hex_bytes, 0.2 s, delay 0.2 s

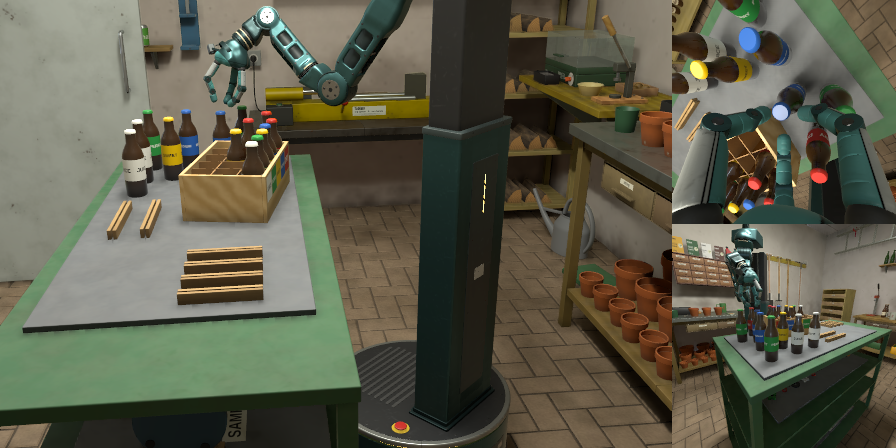R -312 351 1880, -27 96 -11, 89 29 36, 37, tips 0 -27 152, 24 14 152, -23 13 152. Base. Camera 1422, 0 36 93, 100 1 0

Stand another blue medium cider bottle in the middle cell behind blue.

7FB7F78057F98047F6C08800800800800800800800800800800800800
